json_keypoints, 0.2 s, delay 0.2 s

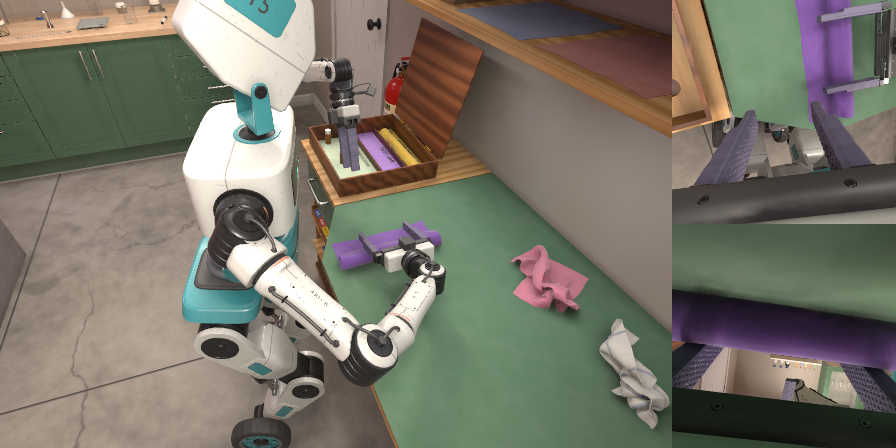R 376 58 37, -28 92 -26, -96 -30 0, 126. L 289 204 170, 12 -40 -91, 25 -87 42, 63. Base. Camera 215 -790 812, 2 75 -66, 100 -4 -1
{"right": {"points": [409.9, -52.7, 67.6, 445.5, 79.6, 36.8, 306.2, 36.6, 36.3]}, "left": {"points": [274.6, 252.3, 279.6, 299.1, 168.0, 187.8, 278.0, 240.9, 153.1]}, "base": [0.0, 0.0, 0.000]}

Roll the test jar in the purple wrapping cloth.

{"right": {"points": [404.4, -36.8, 61.2, 439.6, 95.5, 30.2, 300.2, 52.5, 31.5]}, "left": {"points": [275.4, 252.2, 279.4, 299.9, 167.9, 187.6, 278.7, 240.8, 152.9]}, "base": [-0.1, 0.0, 0.000]}
